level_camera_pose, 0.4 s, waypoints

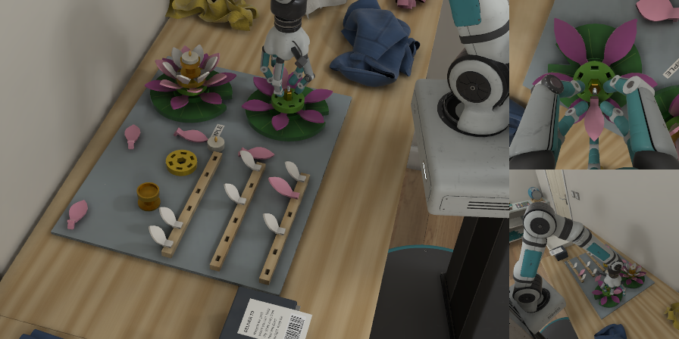R 103 1162 1449, 2 100 -6, -79 5 62, 77, tips 0 -37 146, 35 -11 146, 11 15 147, -49 68 147, -17 -6 147. Base. Camera 1246, 2 71 71, 100 -3 0
R526791612502600494421505562077t500500500i500500500m500500500r500500500l500500500 B500500500

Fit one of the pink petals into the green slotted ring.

R526791612502600494421505562070m494492499r500499500l509503499
